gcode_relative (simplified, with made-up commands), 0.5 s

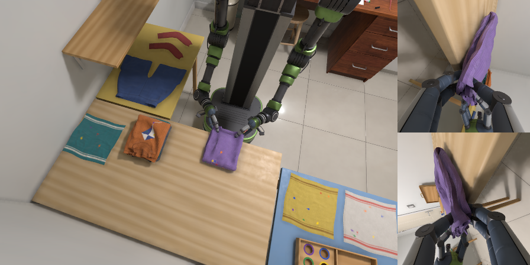R 448 -86 13, 71 58 -40, -30 -26 -92, 2, tips 0 -13 146, 12 6 147, -12 6 147. L 448 40 11, 70 -59 -41, 31 -26 91, 2, tips 0 13 146, 12 -8 147, -12 -5 148. Base. Camera 950 -54 1081, -39 -11 -91, -30 96 1

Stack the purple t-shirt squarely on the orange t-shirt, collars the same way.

T1 G91 G1 X-1.0 Y-0.1 Z20.0 A-1.7 B2.4 C0.4 S0.0
T1 M100 (thumb) 0.0 -11.1 7.4
T1 M100 (index) 0.0 9.9 5.8
T1 M100 (middle) 0.0 9.7 5.8
T2 G91 G1 X-1.4 Y-0.7 Z20.5 A2.0 B2.1 C-0.9 S0.0
T2 M100 (thumb) 0.0 10.9 8.3
T2 M100 (index) 0.0 -9.2 6.2
T2 M100 (middle) 0.0 -8.9 6.8
